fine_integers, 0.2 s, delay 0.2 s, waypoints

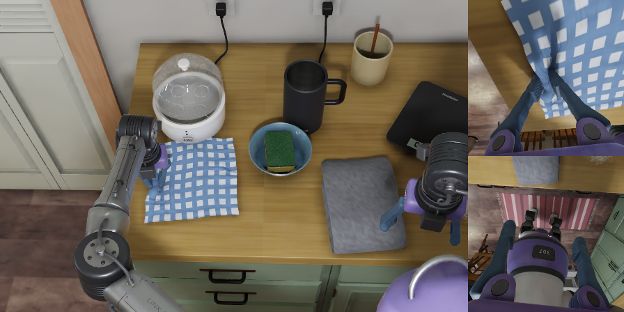R 373 45 302, 0 0 -100, 0 -100 0, 100. L 509 612 16, 0 -1 -100, 33 -94 1, 8. Camera -104 201 1228, 50 17 -85, 24 -97 -5
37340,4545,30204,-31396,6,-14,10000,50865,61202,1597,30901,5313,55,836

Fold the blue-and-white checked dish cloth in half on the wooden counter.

37369,4570,30189,-31404,1,-14,10000,51075,60526,1295,30902,5324,7,808
